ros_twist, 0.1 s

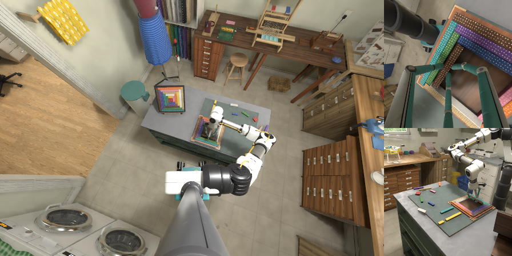R 380 -163 43, -35 12 -93, 88 -31 -37, 21, tips 0 -19 199, 13 9 198, -13 9 199. Base. Camera 33 -9 1165, 36 0 -93, -1 -100 0

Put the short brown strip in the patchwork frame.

twist: {linear: {x: -0.015, y: 0.005, z: -0.006}, angular: {x: 0.01, y: 0.03, z: -0.03}}
gripper: {position: 0.005}
thumb: {thumb_x: 0.000, thumb_y: 0.000, thumb_z: 0.000}
index: {index_x: 0.000, index_y: 0.000, index_z: 0.000}
middle: {middle_x: 0.000, middle_y: 0.000, middle_z: 0.000}
cmd_vel: {linear: {x: 0.000, y: 0.000}, angular: {z: 0.00}}
